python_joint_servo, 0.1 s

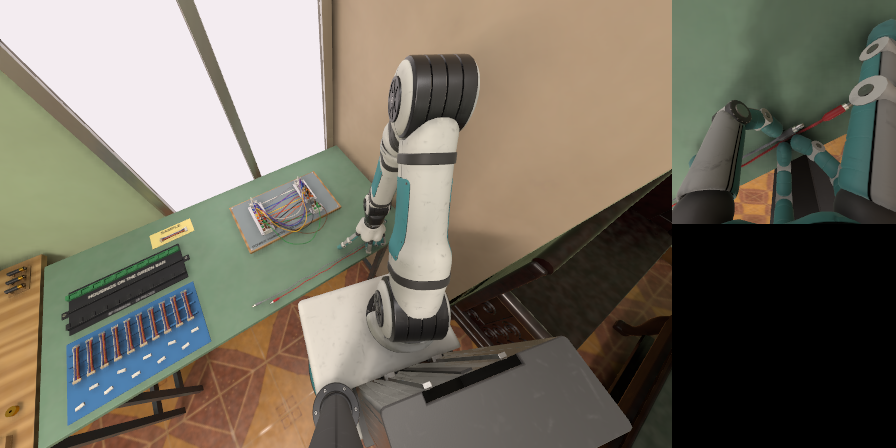R joints 14 32 138 1 10 151, 378 -79 2, 0 0 -100, -97 -25 0, 17, tips 0 -16 133, 112 -37 130, 10 13 133, -10 13 133, -108 -35 133. Torso joints 701. Base. Camera 7 166 832, 50 -15 -85, -29 -96 0
arm.servo_j([0.249, 0.562, 2.410, 0.017, 0.172, 2.627])
arm.gripper.move(0.017)
arm.move_thumb(0.000, -0.016, 0.133)
arm.move_index(0.112, -0.037, 0.130)
arm.move_middle(0.010, 0.013, 0.133)
arm.move_ring(-0.010, 0.013, 0.133)
arm.move_little(-0.108, -0.035, 0.133)
torso.move(0.701)
base.move(0.000, 0.000, 0.000)

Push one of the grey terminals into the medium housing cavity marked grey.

arm.servo_j([0.249, 0.562, 2.409, 0.016, 0.172, 2.628])
arm.gripper.move(0.009)
arm.move_thumb(0.000, -0.012, 0.133)
arm.move_index(0.113, -0.037, 0.129)
arm.move_middle(0.007, 0.010, 0.133)
arm.move_ring(-0.007, 0.010, 0.133)
arm.move_little(-0.112, -0.036, 0.129)
